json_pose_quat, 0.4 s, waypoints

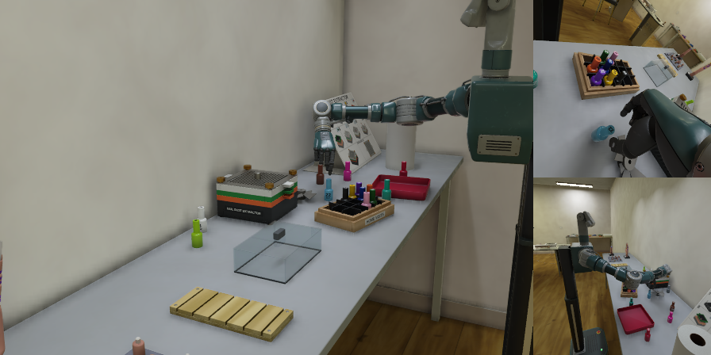R 568 -217 1004, -1 1 -100, -37 93 1, 27, tips 15 18 124, 15 76 125, 6 44 74, -10 40 66, -22 39 60. Base. Camera 124 1592 1488, 34 -90 -27, -94 -35 -2
{"arm": {"position": [0.568, -0.217, 1.004], "rotation": [0.005, 0.188, -0.982, -0.005], "gripper": 0.027, "thumb": [0.015, 0.018, 0.124], "index": [0.015, 0.076, 0.125], "middle": [0.006, 0.044, 0.074], "ring": [-0.010, 0.040, 0.066], "little": [-0.022, 0.039, 0.060]}, "base": [0.000, 0.000, 0.000]}

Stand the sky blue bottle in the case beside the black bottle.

{"arm": {"position": [0.569, -0.217, 0.999], "rotation": [0.004, 0.187, -0.982, -0.001], "thumb": [0.015, 0.017, 0.124], "little": [-0.021, 0.039, 0.060]}}
